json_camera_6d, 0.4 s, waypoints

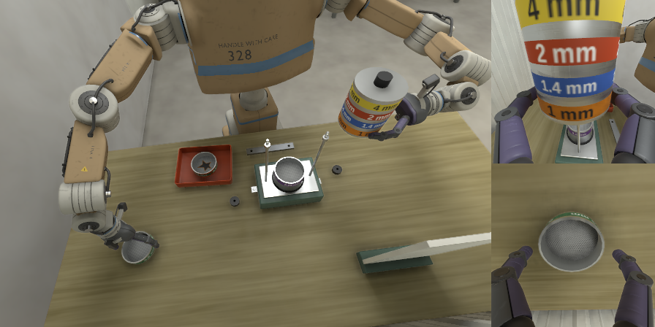R -353 264 710, 7 61 79, 100 -6 -4, 117, tips 0 -67 146, 0 66 147. L 283 -110 532, -97 22 -5, -22 -84 50, 91, tips 0 56 146, 0 -52 147. Base. Camera 774, -6 -50 -87
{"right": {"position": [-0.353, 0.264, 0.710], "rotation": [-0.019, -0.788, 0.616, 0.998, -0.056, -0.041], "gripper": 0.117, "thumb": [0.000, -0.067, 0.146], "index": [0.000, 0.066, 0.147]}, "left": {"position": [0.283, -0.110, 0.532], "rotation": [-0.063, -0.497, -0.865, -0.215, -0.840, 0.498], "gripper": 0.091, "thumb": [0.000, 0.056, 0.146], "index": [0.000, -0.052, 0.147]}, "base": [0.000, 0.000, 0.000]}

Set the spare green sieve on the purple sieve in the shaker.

{"right": {"position": [-0.352, 0.277, 0.732], "rotation": [-0.028, -0.789, 0.613, 0.998, -0.061, -0.033], "gripper": 0.117, "thumb": [0.000, -0.068, 0.146], "index": [0.000, 0.066, 0.147]}, "left": {"position": [0.283, -0.110, 0.531], "rotation": [-0.076, -0.499, -0.864, -0.208, -0.839, 0.503], "gripper": 0.077, "thumb": [0.000, 0.018, 0.142], "index": [0.000, 0.003, 0.132]}, "base": [0.000, 0.000, -0.001]}
